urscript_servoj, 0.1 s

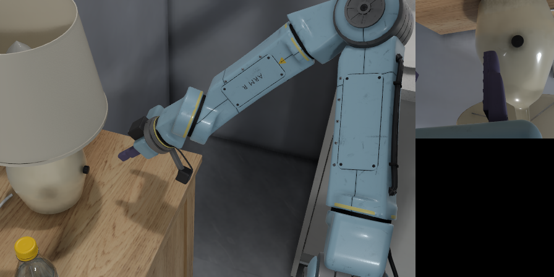R joints 87 47 67 131 47 -19 -89, 495 -226 120, 72 3 -69, -7 100 -3, 72. Torso joints 477. Camera 142 450 891, 20 -69 -70, -95 -30 3
servoj([1.5243, 0.8226, 1.1712, 2.2811, 0.8262, -0.3284, -1.5519])
rq_move(0)
set_torso([0.477])

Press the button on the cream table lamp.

servoj([1.5369, 0.9336, 1.2318, 2.2923, 0.7652, -0.4129, -1.5085])
